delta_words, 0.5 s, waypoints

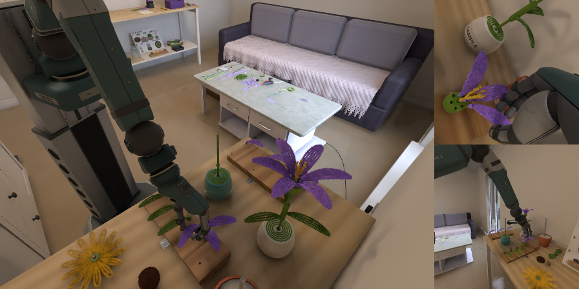R -68 493 258, -12 95 -27, 90 -1 -43, 19, tips 15 30 124, 24 63 125, 6 64 125. Base. Camera 1443, -1 66 75, 100 1 0

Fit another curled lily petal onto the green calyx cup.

R right 2 down 13 near 3 tipaway 0 close 3t501502500i500499500m500500500 B500500500
